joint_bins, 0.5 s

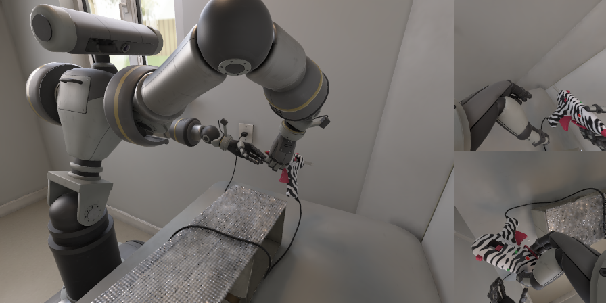R joints 68 129 -67 122 -47 56 -43, 393 -454 241, 68 50 -53, -58 -7 -81, 33, tips 14 15 104, 17 62 105, 3 61 105, -10 54 100, -23 59 92. L joints 84 -3 -88 89 48 -21 109, 469 -355 193, -54 -82 -18, -83 48 27, 70, tips 13 2 104, 17 -80 107, 3 -81 105, -10 -81 102, -22 -79 90. Torso joints 170. Camera -242 -615 516, 82 43 -38, 47 -88 1

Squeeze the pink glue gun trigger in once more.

103 109 122 68 106 140 114 58 128 128 128 128 128 128 128 128 128 128 128 128 128 128 128 128 128 128 128 128 128 128 222 128 128 128 128 128 128 128 128 128 128 128 128 128 128 128 128
